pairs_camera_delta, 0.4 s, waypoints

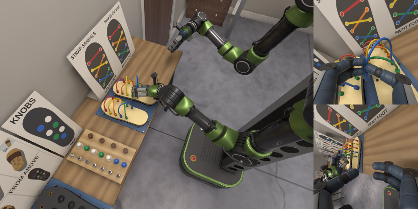R 68 -294 892, -69 68 24, 13 -21 97, 27, tips 0 -22 129, 12 22 131, -12 22 130. L -105 -75 801, -89 -11 45, 46 -33 83, 0, tips 0 8 130, 12 -9 132, -12 -9 131. Base. Camera 1586, 3 -49 -87

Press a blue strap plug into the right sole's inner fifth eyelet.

R: position x=+0 y=-1 z=+0 grip=+1 thumb thumb_x=+0 thumb_y=+0 thumb_z=+0 index index_x=+0 index_y=+0 index_z=+0 middle middle_x=+0 middle_y=+0 middle_z=+0 | L: position x=-1 y=+10 z=+16 rotation rx=+22.0 ry=+5.2 rz=+6.2 thumb thumb_x=+0 thumb_y=-5 thumb_z=-3 index index_x=+0 index_y=+6 index_z=-3 middle middle_x=+0 middle_y=+3 middle_z=-2 | base forward=+0 left=+0 turn_left=+0.0
